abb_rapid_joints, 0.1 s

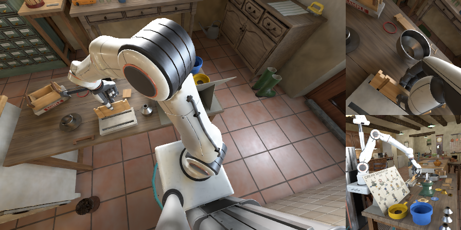R joints -43 21 104 -31 49 35, 486 380 104, -30 -7 -95, 94 12 -31, 8, tips 22 56 174, 33 86 176, 9 85 177, -15 61 80, -32 59 73. Torso joints 451. Base. Camera 4 140 739, 46 -13 -88, -27 -96 0
MoveAbsJ [-43.5,21.3,103.5,-31.4,49.1,34.9], vmax, fine, tool0;
g_MoveTo 7.5;
Set_thumb [22.2,56.3,174.1];
Set_index [33.1,85.6,176.5];
Set_middle [8.7,84.5,176.6];
Set_ring [-14.7,61.3,79.8];
Set_little [-31.7,58.9,72.7];
Set_torso [451.0];
Set_base [0.0,0.0,0.0];

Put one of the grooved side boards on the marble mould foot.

MoveAbsJ [-44.7,21.3,105.0,-34.3,47.7,40.1], vmax, fine, tool0;
g_MoveTo 0.0;
Set_thumb [21.8,64.6,171.0];
Set_index [32.6,81.5,175.3];
Set_middle [8.3,80.0,174.9];
Set_ring [-15.0,61.6,79.4];
Set_little [-31.1,58.9,72.6];
